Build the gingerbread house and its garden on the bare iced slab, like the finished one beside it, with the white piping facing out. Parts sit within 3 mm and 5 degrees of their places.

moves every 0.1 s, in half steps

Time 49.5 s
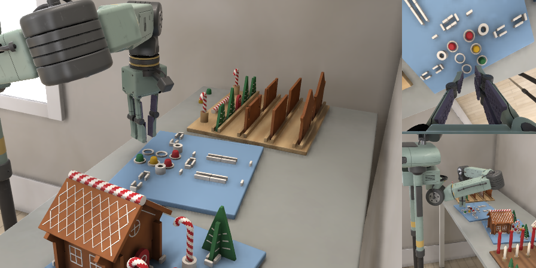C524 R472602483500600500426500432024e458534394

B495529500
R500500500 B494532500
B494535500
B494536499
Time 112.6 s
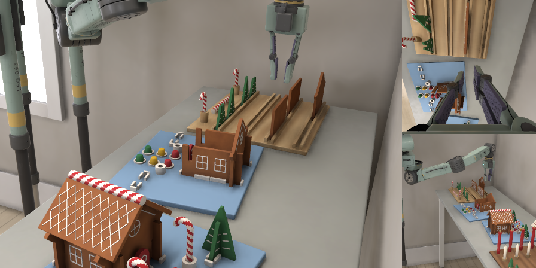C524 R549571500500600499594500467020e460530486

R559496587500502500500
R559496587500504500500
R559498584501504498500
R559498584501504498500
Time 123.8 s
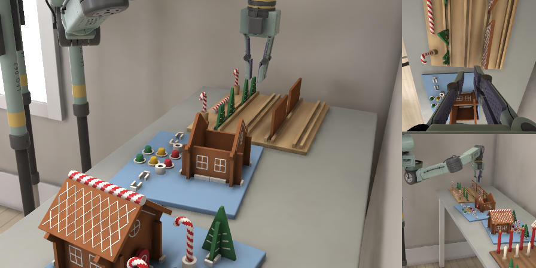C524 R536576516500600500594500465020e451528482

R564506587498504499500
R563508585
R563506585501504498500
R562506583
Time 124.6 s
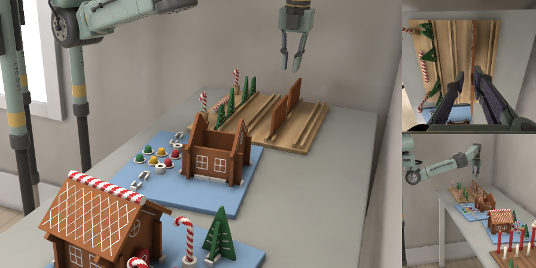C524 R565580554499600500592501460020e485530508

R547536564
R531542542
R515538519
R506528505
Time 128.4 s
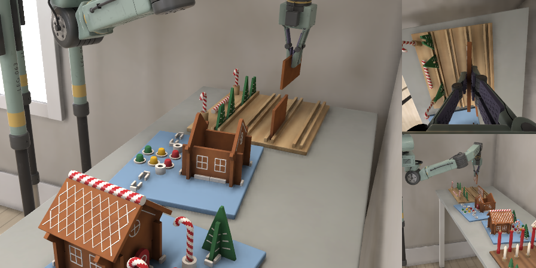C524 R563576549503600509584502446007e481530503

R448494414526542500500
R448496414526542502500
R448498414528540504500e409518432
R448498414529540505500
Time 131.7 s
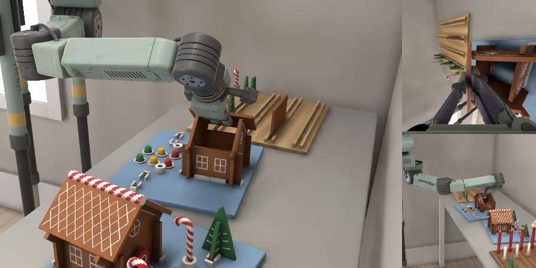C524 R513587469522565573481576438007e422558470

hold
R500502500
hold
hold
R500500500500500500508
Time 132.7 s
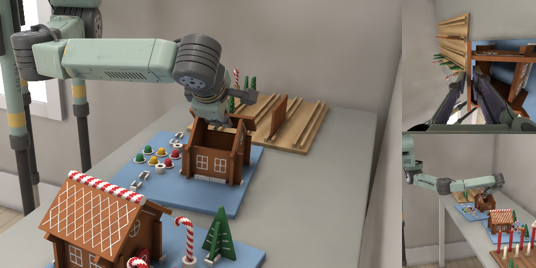C524 R513587469522565573481576438015e422558470

R496490489
R491478475500500500505
R490466464
R491462460500502500500
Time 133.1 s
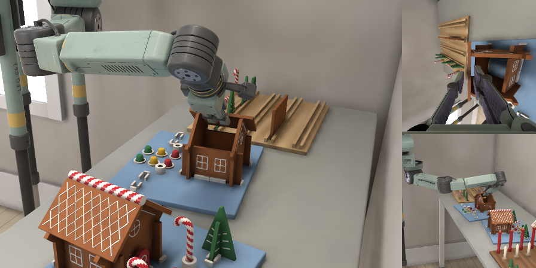C524 R511581463522565573481576438020e424556470

R496458469498504503500
R507460491494504508500
R524470524489510517500e511456506
R540486553485518526500e501448508
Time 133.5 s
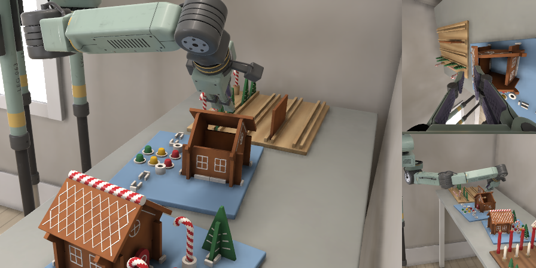C524 R514574464520571568470570436020e427548471

R546498568480526532500
R546504574475532536500
R544508577472536536500
R544510574471538534500
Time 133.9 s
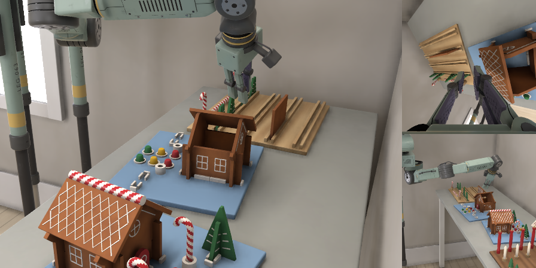C524 R523575478514585551441548435020e429534474

R544510574471540531500e537456521
R545510576470540530500e551484516
R545510576469542527500e563496516
R545510576469544524500e571496522
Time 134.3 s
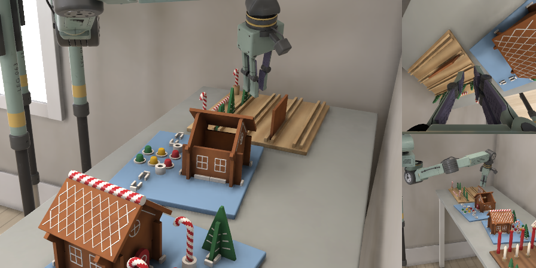C524 R533577495505596527416518449020e440528478

R544510574467544520500e576494529
R544510574467544517500e583490539
R544510577463544515500e590494547
R544510574463544512500e591488558
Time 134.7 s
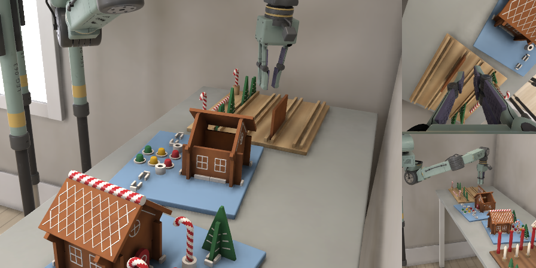C524 R543580511496600501403496478020e459527487

R544510577463546509500
R544508574462544506500
R544508574462542501500
R545510576461540498500
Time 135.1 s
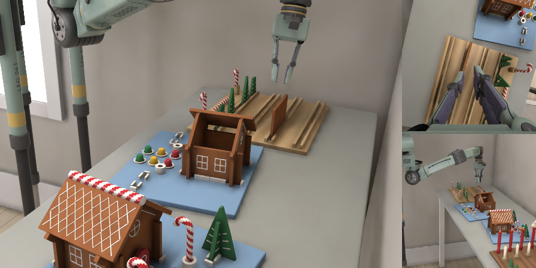C524 R554582530486595471402491518020e479522505

R546516578461538498500
R542524573465532496500
R534534554476522494500e551522580
R521542529487510497500
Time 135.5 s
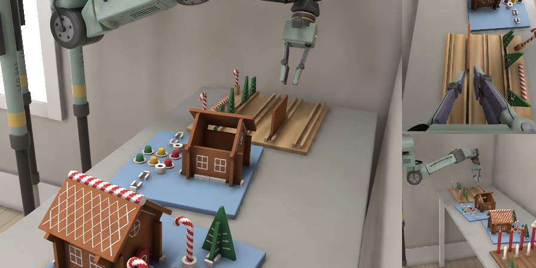C524 R563588543480587455408499539020e495526527

R507534508496504499500
R500524497
R498514493
R498508493
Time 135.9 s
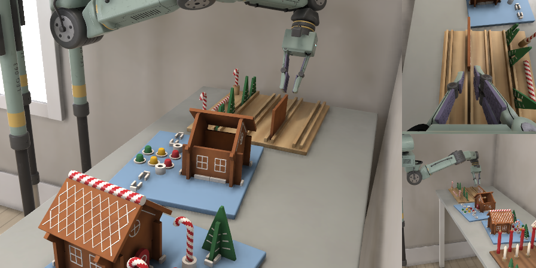C524 R563593543480587454409500540020e496529528

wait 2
R500500500
hold
R498502499
R496512492
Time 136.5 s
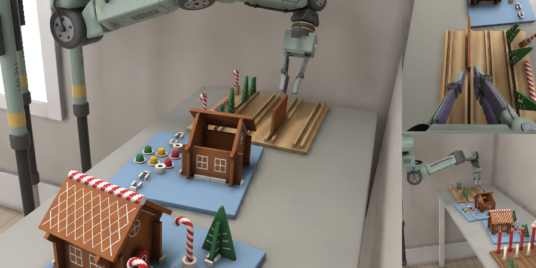C524 R563593543480587454408500540020e496529528

R494524485
R492536481
R490540480498500499500
R492536481
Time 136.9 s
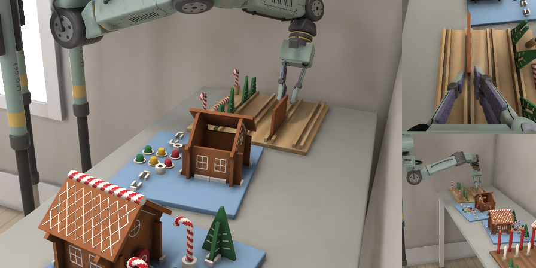C524 R561600539480586454408500540020e495531524

R494524488
R498514493
R499508494
hold
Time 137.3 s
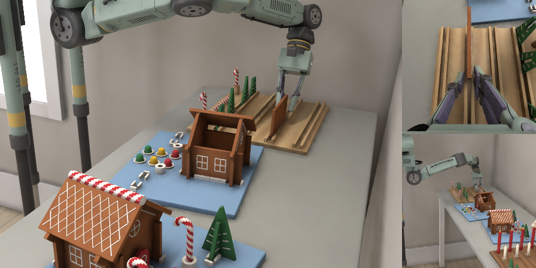C524 R560604537480586454408501540020e495532522

hold
R499498502500500500487
hold
R500500500
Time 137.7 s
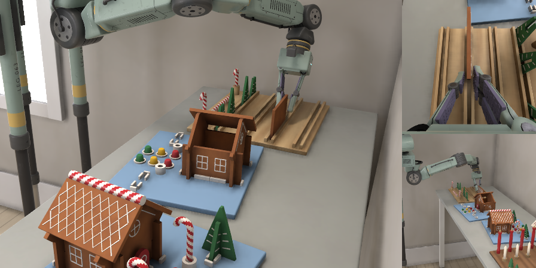C524 R560604537480586454408501540015e495532522

hold
hold
hold
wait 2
R500484500
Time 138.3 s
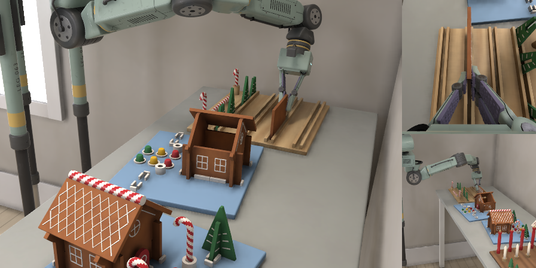C524 R560604537480586454408501540007e495532522

R500466500
R500448500
R500436500
R495424494500496500500
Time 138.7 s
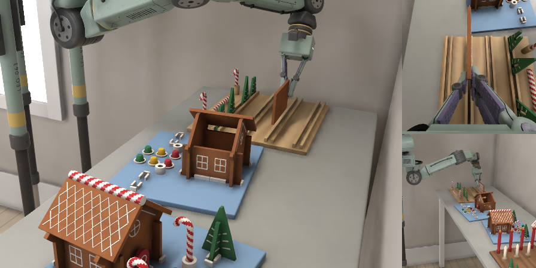C524 R560592537481587454408501540007e493527523

R485416483500490503500
R464424462498478506500
R447446441497464510500e439458442
R436464430493454515500e430476423
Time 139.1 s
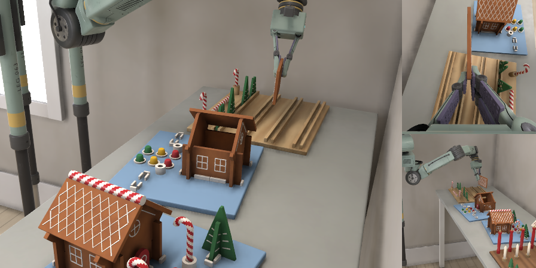C524 R551577527487585449402496519007e483517515

R432476424491448518500e427494415
R430484423490446520500e422496422
R429488422488446521500e416504422
R429490422487448523500e410500433
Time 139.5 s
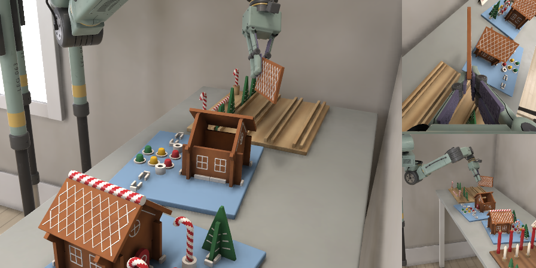C524 R537574512497580440403484483007e465516497

R430492420486448525500e405506436
R429490422483448525500e400512440
R430490423483450525500e396508452
R427492421481452528500e389518454
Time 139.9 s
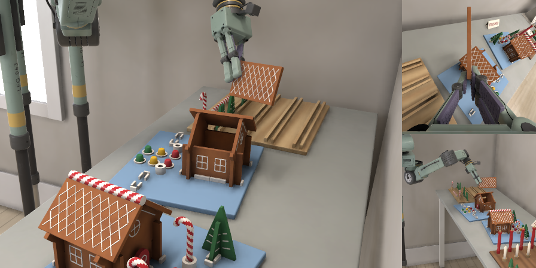C524 R519571492511572431425461447007e442517484

R429492422478452528500e386518465
R430494423476454527500e379510480
R429500422475454529500e374528480
R428512424474456530500e373534490
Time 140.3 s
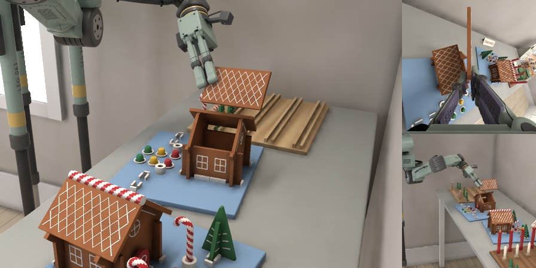C524 R505570478520564426453440436007e415522478

R432526427475460529500e376542497
R446542443480470522500e404556496
R463554459486482515500e437546497
R478552476491492508500e471528498
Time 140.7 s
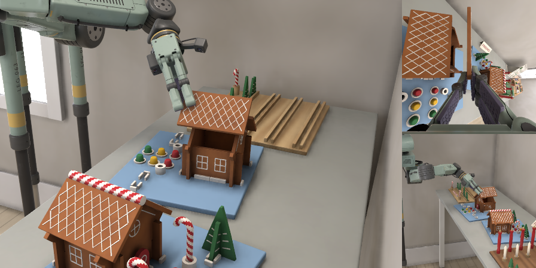C524 R493581464528556422480424438007e393532478

R492538491
R498524499500500500500
R502514501
R499508502
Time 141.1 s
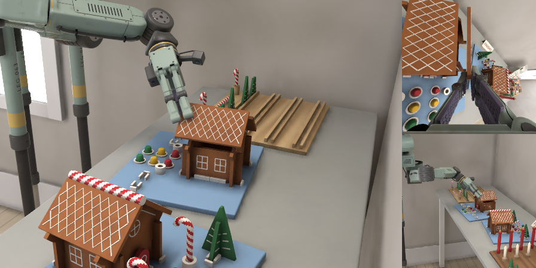C524 R492585464528555422481423439007e393535477

R500504500
R500502500
hold
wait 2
R503504500
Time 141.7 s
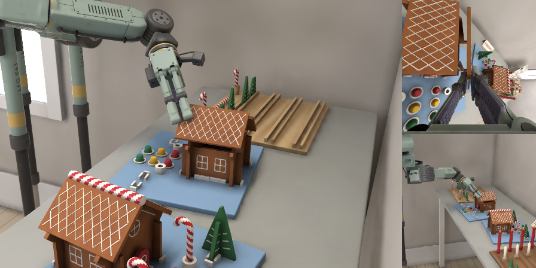C524 R492586464528556422481423439007e393535477

R503508500498500499500
R504510498
R504510498
R503508500
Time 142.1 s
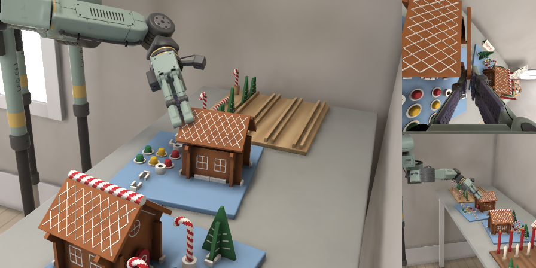C524 R493588463529555421481423439007e394536476

R503508500
R503506500
hold
R500500500
